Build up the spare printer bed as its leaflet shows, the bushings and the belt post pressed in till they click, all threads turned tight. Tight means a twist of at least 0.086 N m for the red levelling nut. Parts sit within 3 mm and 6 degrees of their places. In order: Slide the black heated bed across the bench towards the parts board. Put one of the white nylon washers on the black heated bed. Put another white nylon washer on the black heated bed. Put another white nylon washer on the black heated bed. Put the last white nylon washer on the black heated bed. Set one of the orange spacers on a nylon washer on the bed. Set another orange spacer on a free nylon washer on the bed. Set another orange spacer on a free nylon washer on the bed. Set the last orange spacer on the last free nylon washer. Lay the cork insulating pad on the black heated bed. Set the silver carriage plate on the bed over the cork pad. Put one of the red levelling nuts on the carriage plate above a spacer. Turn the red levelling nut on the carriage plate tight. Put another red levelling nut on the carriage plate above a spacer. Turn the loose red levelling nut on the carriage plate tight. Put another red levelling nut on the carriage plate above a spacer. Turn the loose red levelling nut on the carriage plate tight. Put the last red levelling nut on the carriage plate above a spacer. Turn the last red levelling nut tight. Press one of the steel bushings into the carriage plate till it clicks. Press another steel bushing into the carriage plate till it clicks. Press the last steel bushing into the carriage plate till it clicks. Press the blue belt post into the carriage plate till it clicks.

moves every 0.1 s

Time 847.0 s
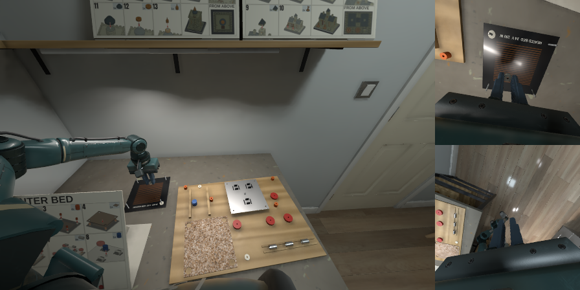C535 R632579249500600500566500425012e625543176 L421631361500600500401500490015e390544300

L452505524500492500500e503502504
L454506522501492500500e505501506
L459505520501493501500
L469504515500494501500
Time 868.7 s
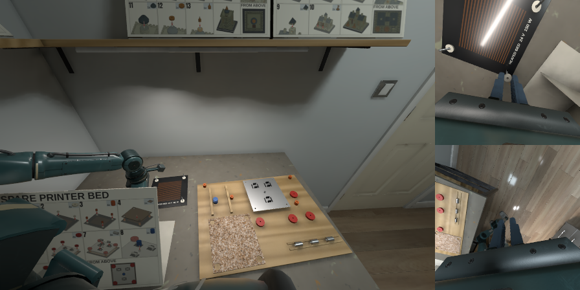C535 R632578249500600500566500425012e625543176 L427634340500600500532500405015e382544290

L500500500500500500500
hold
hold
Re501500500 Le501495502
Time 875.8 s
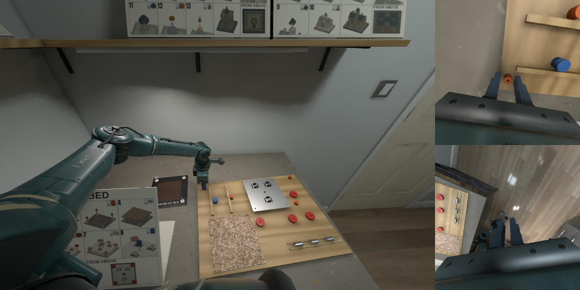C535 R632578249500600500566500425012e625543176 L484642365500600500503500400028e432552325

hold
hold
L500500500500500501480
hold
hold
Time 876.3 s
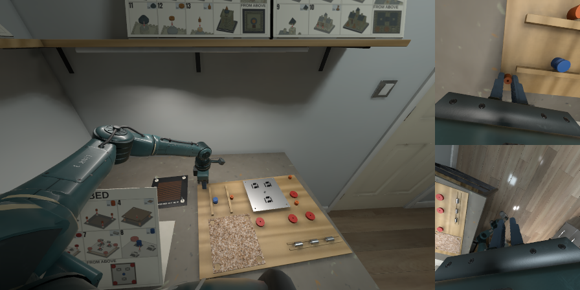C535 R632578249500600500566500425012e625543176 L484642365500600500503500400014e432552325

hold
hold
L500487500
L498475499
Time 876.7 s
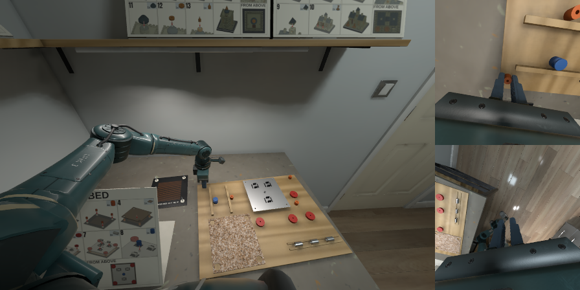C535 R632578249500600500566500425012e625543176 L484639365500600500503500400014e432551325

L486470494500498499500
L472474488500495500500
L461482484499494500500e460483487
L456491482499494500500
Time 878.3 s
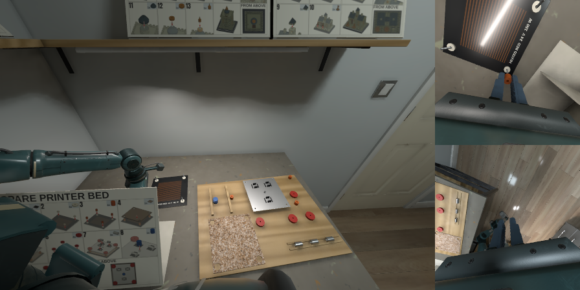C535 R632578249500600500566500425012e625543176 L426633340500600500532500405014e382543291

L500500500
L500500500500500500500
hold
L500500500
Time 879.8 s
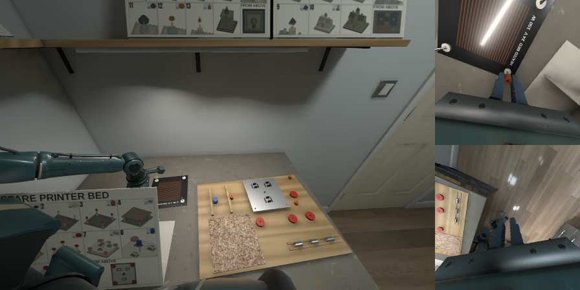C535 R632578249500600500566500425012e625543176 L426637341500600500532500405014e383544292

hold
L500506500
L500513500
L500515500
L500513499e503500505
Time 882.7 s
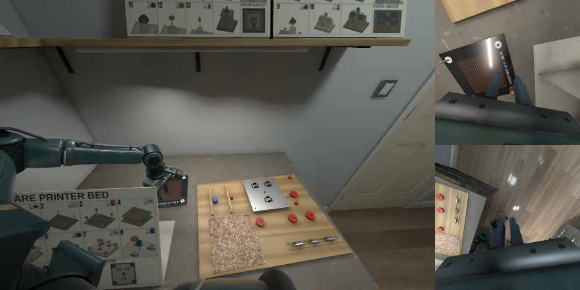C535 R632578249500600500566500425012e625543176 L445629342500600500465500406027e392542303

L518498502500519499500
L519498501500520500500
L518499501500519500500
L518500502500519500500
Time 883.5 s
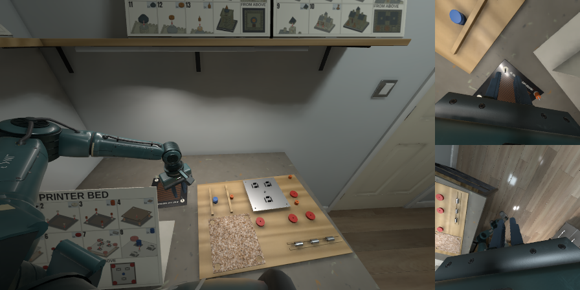C535 R632578249500600500566500425012e625543176 L462628344500600500417500444027e402541312

L519499501500519500500e515497511
L519499501500519500500
L518500502500519500500
L517500502500519500500
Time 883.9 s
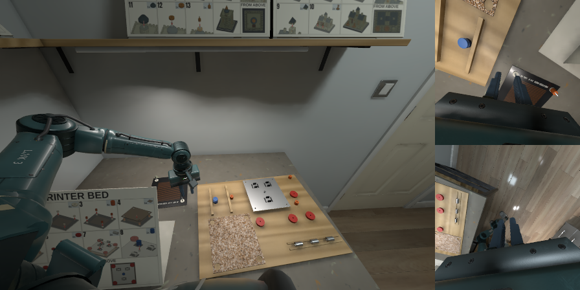C535 R632578249500600500566500425012e625543176 L470628344500600500405500469027e408541316

L519500502500520500500
L519500502500519500500
L518500501500519500500
L518500501500519499500e514497507
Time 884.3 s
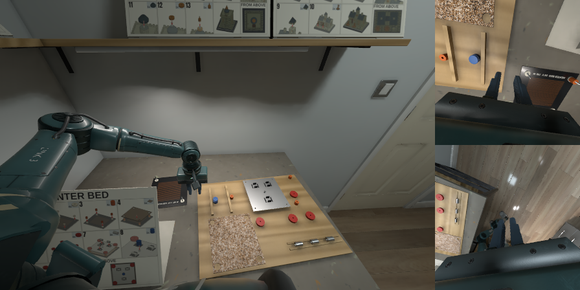C535 R632578249500600500566500425012e625543176 L478628345500600500400500497027e415541320

L518500502500519499500
L519500502500519500500
L519501501500519500500
L518501502500519500500
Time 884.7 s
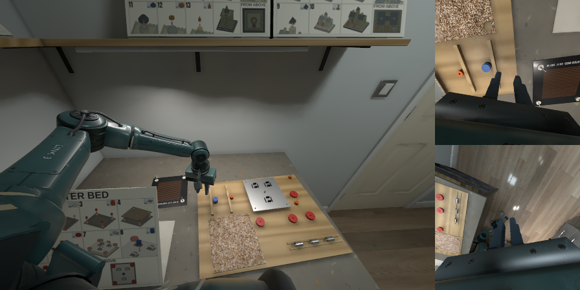C535 R632578249500600500566500425012e625543176 L486628346500600500403500525027e422541323

L518500502500520500500
L519500502500519500500
L518501501500519500500
L518501501500519500500
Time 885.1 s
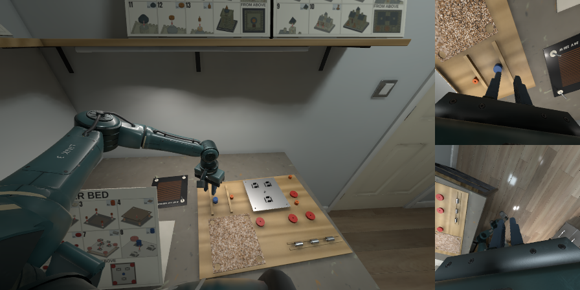C535 R632578249500600500566500425012e625543176 L493629347500600500415500552027e429542325

L518501502500519500500e518499504
L519501502500519499500
L519502502500519499500
L518503501500519500500
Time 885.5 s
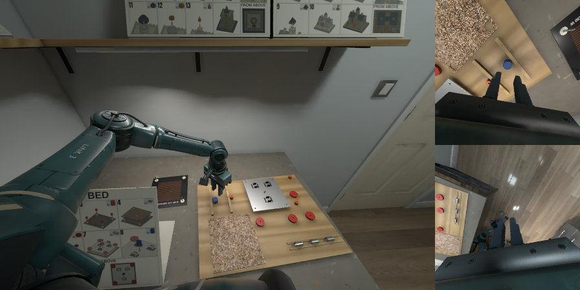C535 R632578249500600500566500425012e625543176 L501629347500600500433500574027e436543326

L518503502500520500500
L518503502500519500500
L519504502500519500500
L519503502501519500500
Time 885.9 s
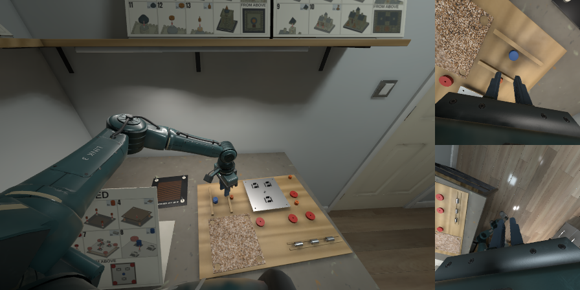C535 R632578249500600500566500425012e625543176 L509631348500600499456500590027e444546327

L517503501501518500500
L516503501500517499500e515502500
L512503501500513499500
L508502501500508500500
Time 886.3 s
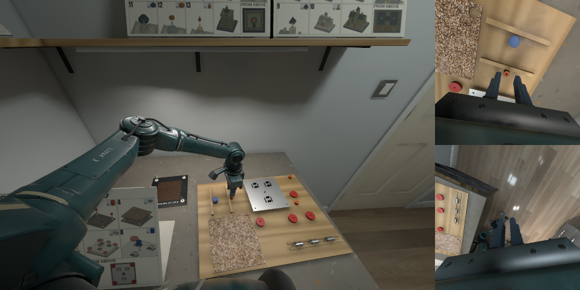C535 R632578249500600500566500425012e625543176 L516632349500600500479500598027e450547327

L504501500500504500500
hold
hold
hold
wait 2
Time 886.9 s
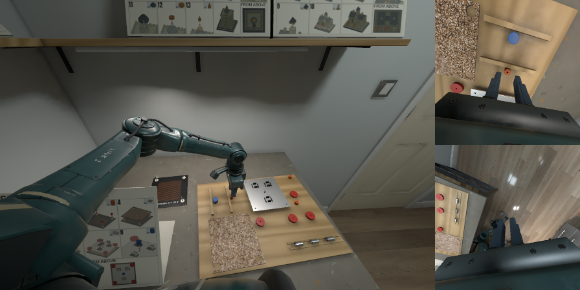C535 R632578249500600500566500425012e625543176 L517632349500600500483500599027e451547327

L500512500500500500493
L500523500
L500525499
L500519500
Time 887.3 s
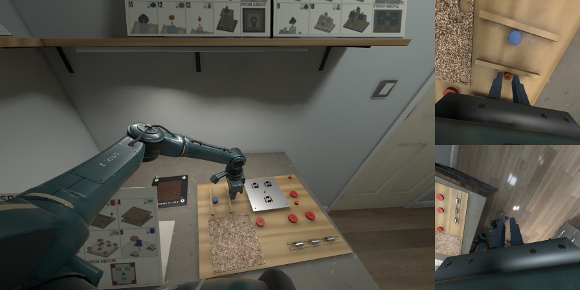C535 R632578249500600500566500425012e625543176 L517639349500600500483500599020e453552326

L500511500
hold
hold
hold
L500500500500500500488
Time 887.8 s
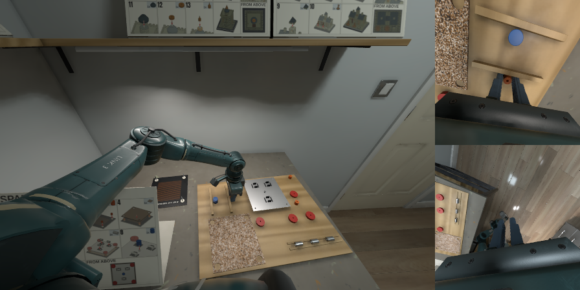C535 R632578249500600500566500425012e625543176 L517642349500600500483500599020e453554326

hold
hold
hold
hold
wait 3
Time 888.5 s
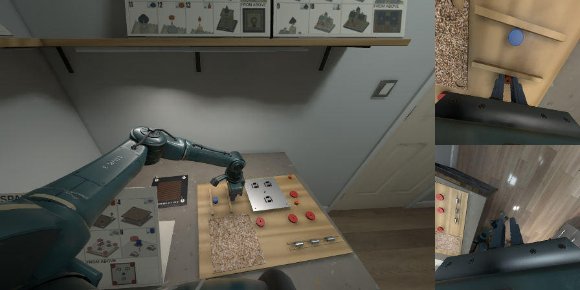C535 R632578249500600500566500425012e625543176 L517642349500600500483500599014e453554326

L500486500
L497472502e492480503
L484468509500499501500
L469475516
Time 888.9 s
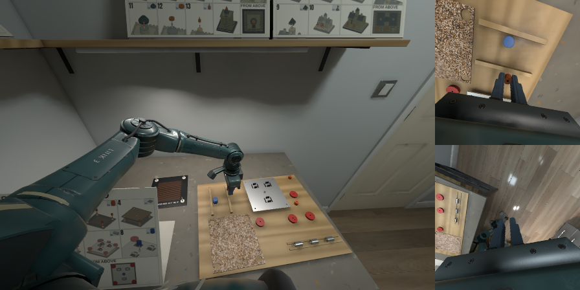C535 R632578249500600500566500425012e625543176 L512632351500600500482500598014e450548327

L458485521
L453491524
L453496524e467496496
L453498525e471494495
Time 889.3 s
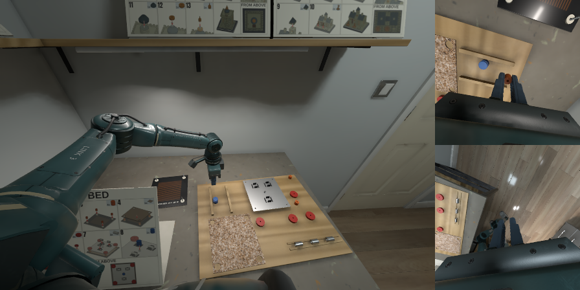C535 R632578249500600500566500425012e625543176 L493628361500600500482500598014e435544326

L452499526500499500500
L451500526
L452503524
L453503525
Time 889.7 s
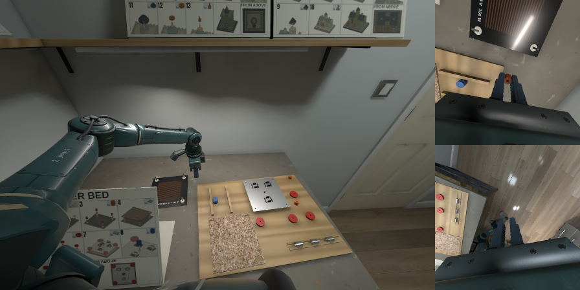C535 R632578249500600500566500425012e625543176 L473629372500600500481500598014e424545323

L455506523
L459509521e492505497
L470508516
L482505510
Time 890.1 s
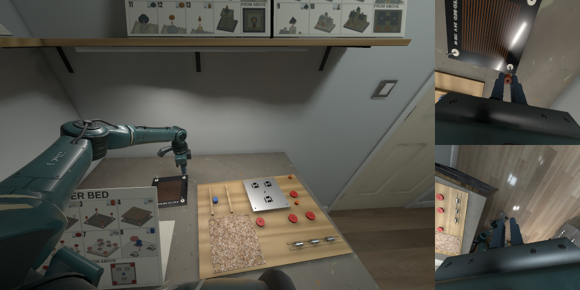C535 R632578249500600500566500425012e625543176 L457632379500600500481500598014e420547321

L491503504
hold
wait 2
L500500500500499500500
hold
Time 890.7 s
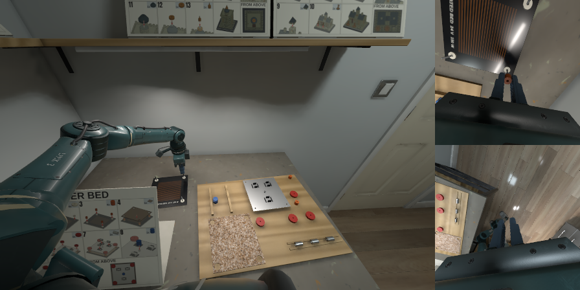C535 R632578249500600500566500425012e625543176 L456632380500600500481500598014e419548321

hold
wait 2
L501505500
L502509500
L502510500
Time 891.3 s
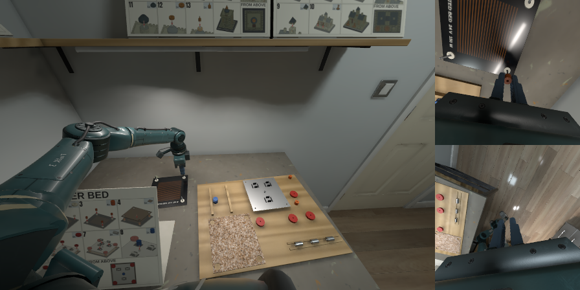C535 R632578249500600500566500425012e625543176 L456634380500600500481500598014e420549322

L501508500
L500505500
hold
hold
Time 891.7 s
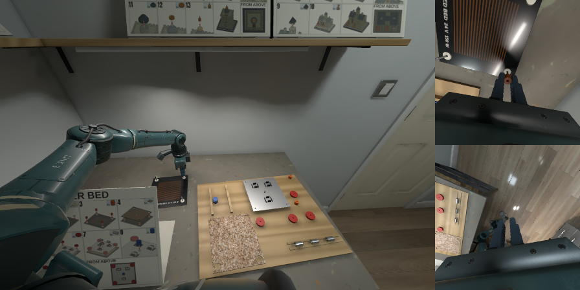C535 R632578249500600500566500425012e625543176 L456636380500600500481500598014e421550322

L500506500
L500513500
L500516500
L500513500
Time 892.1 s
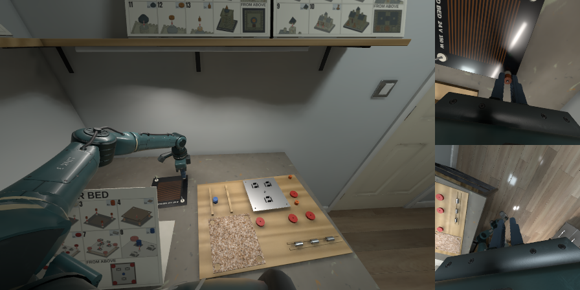C535 R632578249500600500566500425012e625543176 L456641380500600500480500598014e422553322

L500507500
hold
hold
L500501500500500500514
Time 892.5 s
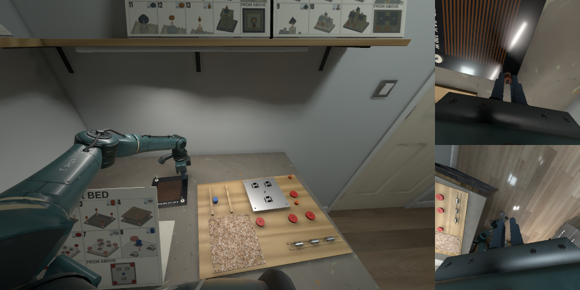C535 R632578249500600500566500425012e625543176 L456642380500600500481500598014e423554322

hold
L500500500
hold
hold
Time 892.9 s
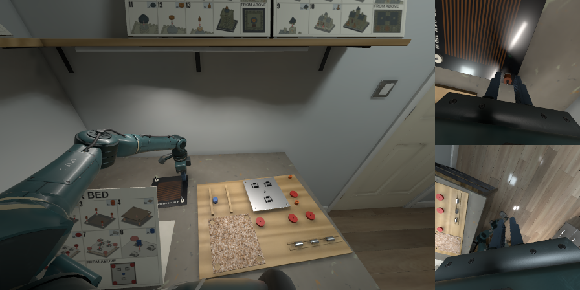C535 R632578249500600500566500425012e625543176 L456642380500600500481500598028e423554322

hold
L500486500
L503473499e493483501
L515469495500496500500e497479502
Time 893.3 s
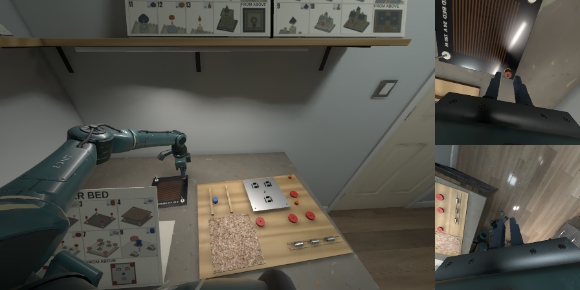C535 R632578249500600500566500425012e626543176 L458635380500600500480500598028e421550322

L529475489500491501500
L542485486500487501500
L547493483500485500500
L550497482500485500500
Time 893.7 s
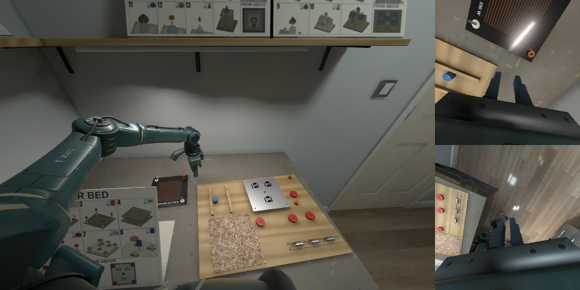C535 R632578249500600500566500425012e625543176 L475629373500600500461499592028e425546324

L550497482500485500500e527496507
L551498482500484500500e531497507
L550498482500484500500e531499505
L549498482500485500500e533500504
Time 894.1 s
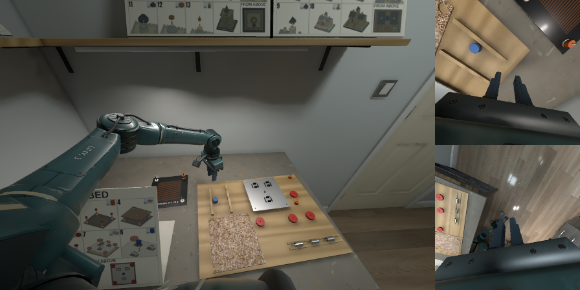C535 R632578249500600500566500425012e625544176 L497628366499600500442499581028e438545326

L550498483500485499500e536500503
L550499483500485499500
L550500483500484500500
L549501482500484500500
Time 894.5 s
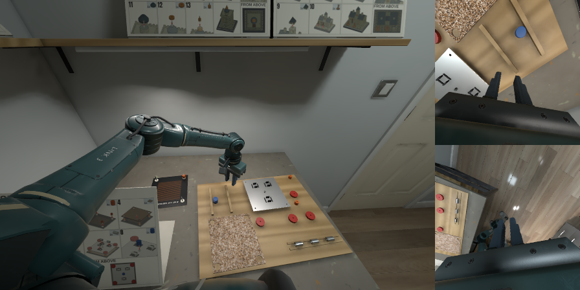C535 R632578249500600500566500425012e625543176 L515628359499600500427500568028e454546327

L550502482500485500500
L547505483500486500500e541506490
L541507485501488500500e538506489
L531507489501491499500e530507491
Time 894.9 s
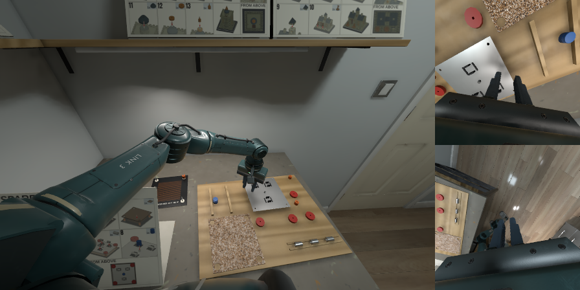C535 R632578249500600500566500425012e625543176 L537631352499600500413499550028e471549323

L520506493500494499500
L509503497
L502501499500499500500
hold
hold
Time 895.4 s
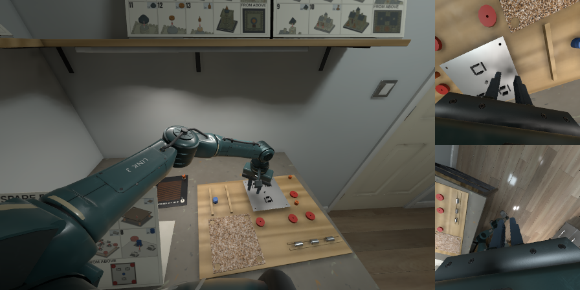C535 R632578249500600500566500425012e625543176 L540632350500600500411500546028e476551321

L500500500 B501498499
B503493495
B505485490
B508477485
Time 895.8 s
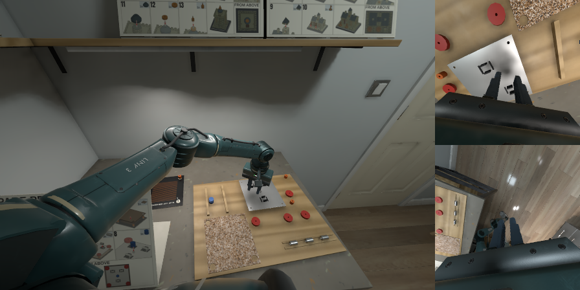C535 R632578249501600500566499425012e625543177 L541632350500600500411500546028e475551321

B510472481
B512468479
B512467478
B511468478
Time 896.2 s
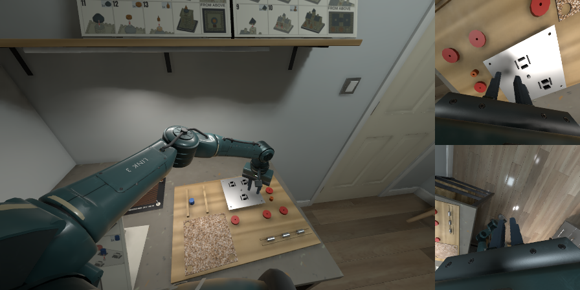C535 R632578249500600500566500425012e624543177 L540632350500600500411500546028e473551321

B510470479
B509474483
B507481488
B505489492
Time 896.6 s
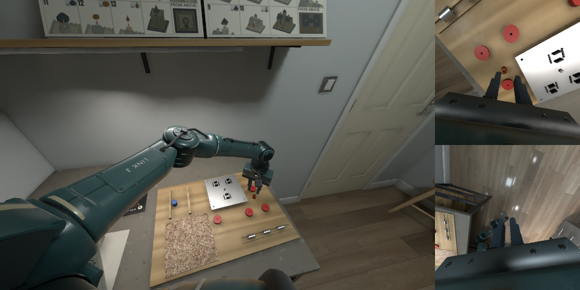C535 R632578249500600500566500425012e624543177 L540632350499600500411500546028e475551321

hold
hold
hold
hold
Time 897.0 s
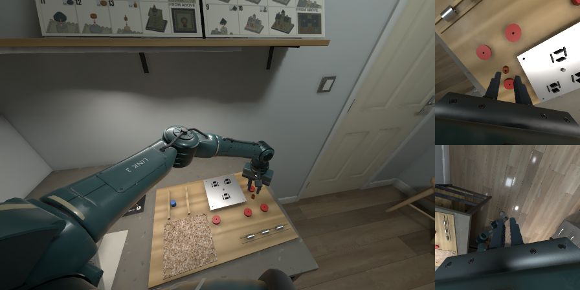C535 R632578249500600500566500425012e626543176 L540632350500600500411500546028e477551321

hold
hold
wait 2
L502509499
L503517498
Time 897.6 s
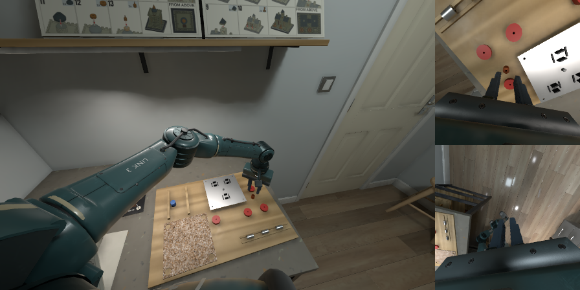C535 R632578249500600500566500425012e625543176 L541633350500600500411500546028e477552321

L503521497
L502519498
L500516499
L500512500
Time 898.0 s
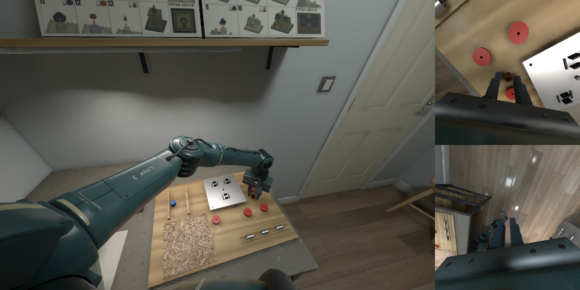C535 R632578249500600500566500425012e625543176 L541641349500600500411500546028e479557319

L500506500
hold
hold
hold
L500500500500500500480
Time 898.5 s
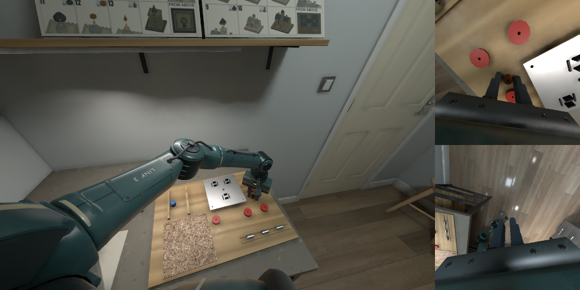C535 R632578249500600500566500425012e625543176 L541643349500600500411500546028e480558318

hold
hold
hold
hold
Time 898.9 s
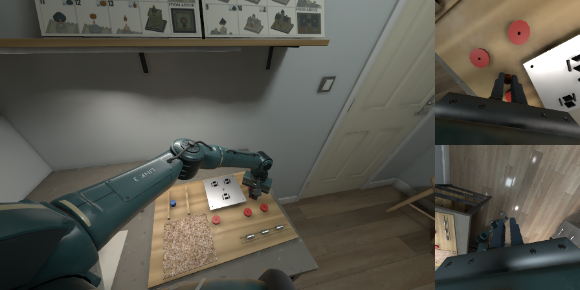C535 R632578249500600500566500425012e625543176 L541643349500600500411500546014e480558318

hold
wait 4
L500485501
L497471501
L480469502500497500500e473473516
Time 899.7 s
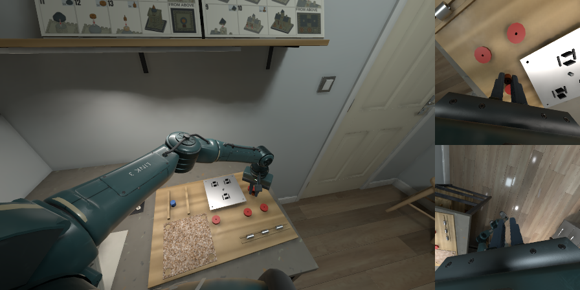C535 R632578249500600500566500425012e625543176 L540635350500600500411500546014e477555320

L462478502500494500500e457474518
L449487504500492500500e448479516
L444494504499492500500e446485511
L442497504499491500500
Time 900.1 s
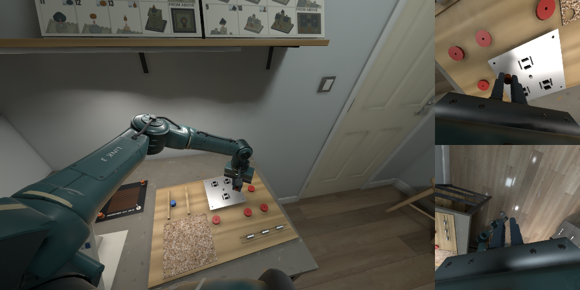C535 R632578249500600500566500425012e625543176 L519630351500600501407500536014e457545327

L443498503499491500500
L443498504499491501500
L443499504500492501500e452491495
L443499504500492500500e453491492
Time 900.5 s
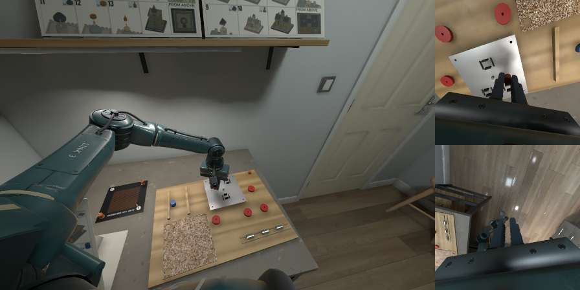C535 R632578249500600500566500425012e625544176 L495629353500600501403500524014e435542326

L443499504500491500500e453494489
L444499503499491500500e455497486
L444499504499492501500e457497484
L443499504500492501500e460496481
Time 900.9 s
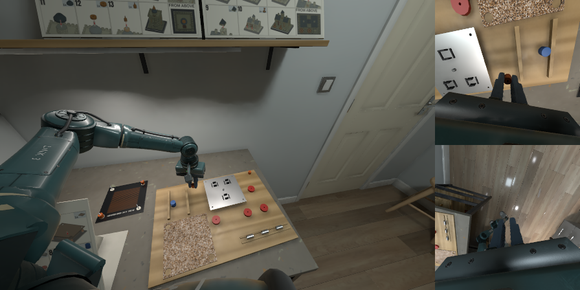C535 R632579249500600500566500425012e625544176 L470629354500600500401500511014e416540320

Re500498498 L444500504500492500500e463497480
Re500503501 L444500504500491500500
L444500503500492501500
L444500504500492501500
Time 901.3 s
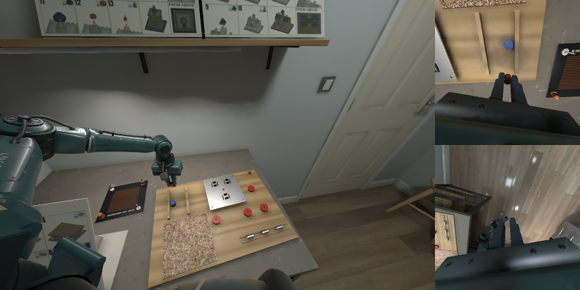C535 R632578249500600500566500425012e625544176 L446629356500600500400500499014e400539310

L444500504500491500500
L444501504500491500500
L444501504500492500500
L444502504500492501500
